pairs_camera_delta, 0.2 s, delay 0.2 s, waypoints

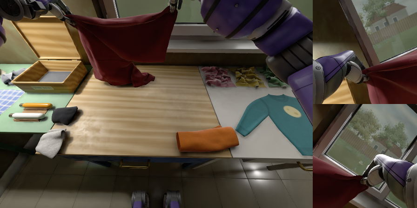R 63 -383 410, 1 -1 100, -1 -100 -1, 0, tips 16 39 125, 19 53 126, 4 49 126, -12 47 122. L -364 -367 454, 19 -1 98, 6 100 -1, 0, tips 14 -38 125, 20 -52 126, 4 -48 126, -13 -47 121. Base. Head 0 53. Camera 1297, 0 -61 -80

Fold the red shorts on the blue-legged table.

R: position x=+0 y=+44 z=-8 rotation rx=+0.6 ry=-0.6 rz=+0.3 thumb thumb_x=+2 thumb_y=+24 thumb_z=-10 index index_x=+1 index_y=-14 index_z=-5 middle middle_x=+0 middle_y=-8 middle_z=-5 ring ring_x=+0 ring_y=+1 ring_z=+0 | L: position x=+0 y=+56 z=+8 rotation rx=+0.4 ry=-0.5 rz=+0.1 thumb thumb_x=+3 thumb_y=-23 thumb_z=-9 index index_x=+0 index_y=+14 index_z=-6 middle middle_x=+1 middle_y=+8 middle_z=-4 ring ring_x=+0 ring_y=+0 ring_z=+0 | base forward=+0 left=+0 turn_left=+0.0 | head pan=+0.0 tilt=-0.6
